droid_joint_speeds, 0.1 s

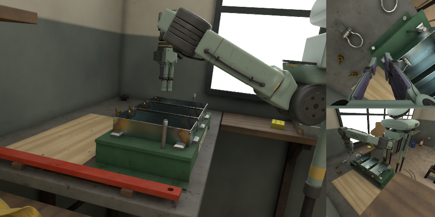R joints -25 114 81 93 -117 -100 -119, 669 -208 144, -6 4 -100, -74 67 7, 19. Torso joints 617. Base. Camera 405 762 289, 25 -94 -23, -96 -28 9

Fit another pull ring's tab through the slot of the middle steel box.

[0.49, 0.05, 0.36, -0.44, -0.13, 0.20, -1.43, 0.85, 0.002, 0.000, 0.000, 0.00]
